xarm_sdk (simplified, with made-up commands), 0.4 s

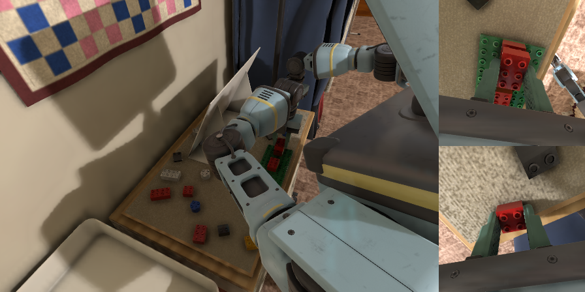R 645 -329 30, 0 1 -100, 97 26 0, 30. L 480 -107 66, -1 0 -100, -85 -52 1, 30. Base. Camera 51 396 668, 63 -36 -69, -55 -83 -7
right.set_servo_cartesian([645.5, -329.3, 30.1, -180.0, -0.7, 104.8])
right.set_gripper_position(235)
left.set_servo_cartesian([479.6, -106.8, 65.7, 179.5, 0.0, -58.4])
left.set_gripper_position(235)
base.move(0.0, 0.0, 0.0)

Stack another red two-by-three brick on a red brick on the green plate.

right.set_servo_cartesian([645.5, -329.4, 29.2, -180.0, -0.6, 104.8])
right.set_gripper_position(2)
left.set_servo_cartesian([480.9, -106.2, 61.8, 179.5, 0.1, -58.4])
left.set_gripper_position(0)
base.move(0.0, -0.2, 0.0)
